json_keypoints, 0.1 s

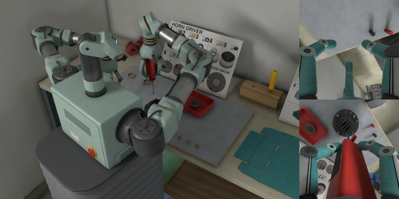R 414 150 1068, -1 0 -100, -45 89 1, 40, tips 0 -27 144, 25 14 145, -26 11 145. L 330 357 946, -1 0 -100, 29 -96 0, 60, tips 0 38 146, 33 -19 146, -33 -19 146. Base. Camera -456 -784 1986, 51 57 -64, 71 -70 -5
{"right": {"points": [415.3, 150.0, 1187.5, 427.9, 123.7, 1067.4, 400.6, 177.1, 1067.7], "thumb": [0.0, -26.7, 143.8], "index": [25.0, 14.3, 145.2], "middle": [-26.1, 11.2, 145.1]}, "left": {"points": [330.5, 356.3, 1065.7, 341.2, 318.4, 945.5, 318.5, 394.6, 945.8], "thumb": [0.0, 37.6, 146.2], "index": [32.8, -19.2, 146.4], "middle": [-32.6, -18.9, 146.4]}, "base": [0.0, 0.0, 0.000]}

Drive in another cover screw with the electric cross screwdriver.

{"right": {"points": [409.8, 181.3, 1156.3, 418.2, 160.9, 1036.2, 401.4, 203.0, 1036.5], "thumb": [1.0, -2.4, 131.9], "index": [-8.8, -5.0, 124.0], "middle": [9.2, -1.7, 125.1]}, "left": {"points": [330.6, 355.9, 1065.7, 341.4, 317.9, 945.6, 318.6, 394.3, 945.9], "thumb": [0.0, 37.9, 146.2], "index": [32.6, -19.4, 146.6], "middle": [-33.0, -19.0, 146.5]}}
